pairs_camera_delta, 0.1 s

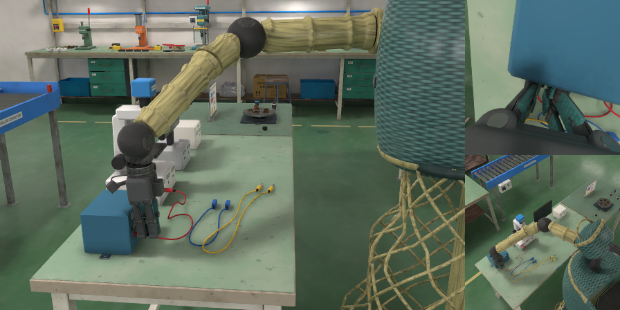R -209 185 1209, 7 95 30, 11 -31 94, 11. Base. Camera 598, -1 -95 -31

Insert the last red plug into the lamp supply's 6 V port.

position x=+0 y=-1 z=+1 rotation rx=+0.0 ry=-0.1 rz=+0.5 grip=+24 | base forward=+0 left=+0 turn_left=+0.0
